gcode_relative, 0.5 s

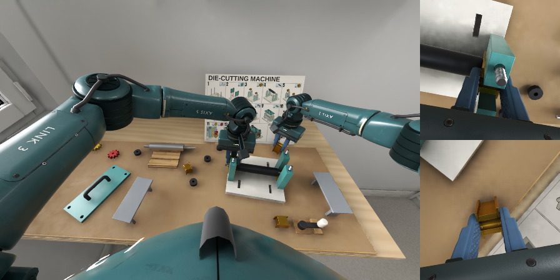R 582 -281 43, 0 0 -100, 70 71 0, 27. L 459 -69 91, -1 0 -100, 14 99 0, 27. Base. Camera 111 3 539, 71 2 -71, 3 -100 0

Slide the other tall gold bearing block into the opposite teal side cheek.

T1 G91 G1 X-18.0 Y3.8 Z75.5 A-0.1 B-0.1 C8.6 S0.1
T2 G91 G1 X0.6 Y-0.4 Z29.5 A0.1 B0.1 C-0.5 S41.6
